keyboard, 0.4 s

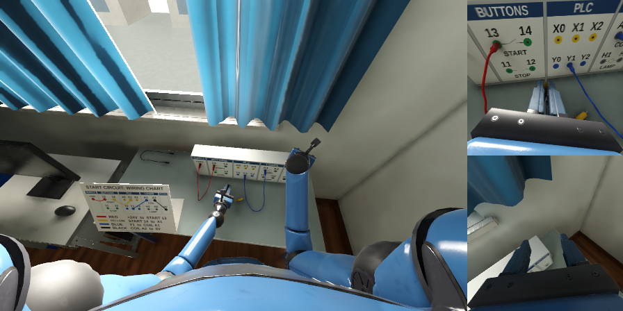R 331 594 466, 49 58 66, 80 0 -60, 60. L -33 851 424, 21 37 90, 93 20 -30, 11. Base. Camera 940, 0 79 61, 100 0 0

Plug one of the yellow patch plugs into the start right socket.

L> a14 r33 w22 k4 q11 j5 x11
